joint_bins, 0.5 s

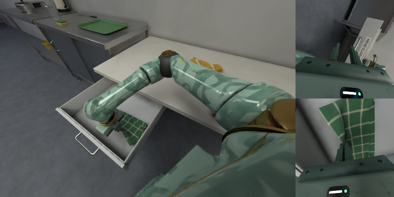R joints 100 14 -106 103 107 -97 -82, 466 -37 711, 4 -10 -99, 38 -92 11, 3. L joints 34 98 -79 123 -113 -25 89, 379 339 703, 62 -57 -54, 40 -37 84, 32. Torso joints 168. Base. Head -35 50. Camera 211 -44 1194, 53 -37 -77, -57 -82 0

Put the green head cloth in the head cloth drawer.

113 136 143 128 120 148 110 5 128 128 128 128 128 128 128 74 128 128 128 128 128 128
